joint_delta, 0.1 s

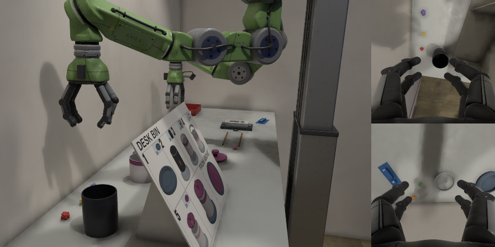R joints 8 -17 48 84 115 154 16, 438 -248 165, 0 0 -100, 0 100 0, 98, tips 18 -57 147, 18 57 147, -18 57 147, -18 -57 147. L joints 36 -1 77 35 124 142 97, 464 480 261, 2 3 -100, -99 -15 -2, 57, tips 18 40 146, 18 -33 147, -18 -33 147, -18 33 147. Torso joints 840. Base. Camera 63 1200 465, 21 -94 -26, -97 -22 2

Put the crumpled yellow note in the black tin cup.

R500500500500500500500501t500500500i500501500m500501500r500500500 L487494462524542440461484t500488500i500505500m500505500r500495500
